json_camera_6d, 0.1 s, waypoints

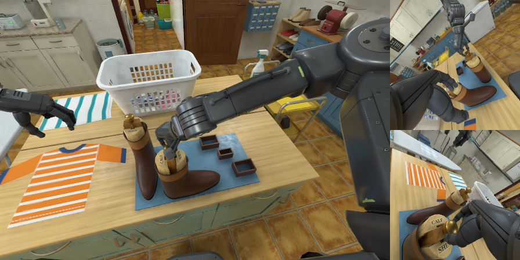R -81 55 482, 0 67 75, -78 -47 42, 15, tips 13 20 105, 13 58 105, 5 37 59, -8 35 53, -18 34 47. L -354 -2 399, 0 67 74, -89 34 -31, 52, tips 13 -7 105, 20 -72 105, 6 -72 105, -8 -34 55, -18 -33 50. Base. Head -6 48. Camera 716, 0 -67 -74
{"right": {"position": [-0.081, 0.055, 0.482], "rotation": [-0.631, 0.578, -0.517, -0.776, -0.471, 0.420], "gripper": 0.015, "thumb": [0.013, 0.020, 0.105], "index": [0.013, 0.058, 0.105], "middle": [0.005, 0.037, 0.059], "ring": [-0.008, 0.035, 0.053], "little": [-0.018, 0.034, 0.047]}, "left": {"position": [-0.354, -0.002, 0.399], "rotation": [0.465, 0.656, -0.595, -0.885, 0.342, -0.315], "gripper": 0.052, "thumb": [0.013, -0.007, 0.105], "index": [0.020, -0.072, 0.105], "middle": [0.006, -0.072, 0.105], "ring": [-0.008, -0.034, 0.055], "little": [-0.018, -0.033, 0.050]}, "base": [0.000, 0.000, 0.000], "head": [-0.099, 0.837]}

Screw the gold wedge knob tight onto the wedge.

{"right": {"position": [-0.081, 0.055, 0.482], "rotation": [-0.641, 0.572, -0.511, -0.768, -0.478, 0.427], "gripper": 0.021, "thumb": [0.015, 0.016, 0.104], "index": [0.012, 0.063, 0.105], "middle": [0.005, 0.037, 0.058], "ring": [-0.008, 0.035, 0.052], "little": [-0.018, 0.034, 0.045]}, "left": {"position": [-0.354, -0.001, 0.399], "rotation": [0.465, 0.656, -0.594, -0.885, 0.342, -0.315], "gripper": 0.052, "thumb": [0.013, -0.007, 0.105], "index": [0.020, -0.072, 0.105], "middle": [0.006, -0.072, 0.105], "ring": [-0.008, -0.034, 0.055], "little": [-0.018, -0.033, 0.050]}, "base": [0.000, 0.000, 0.000], "head": [-0.082, 0.830]}
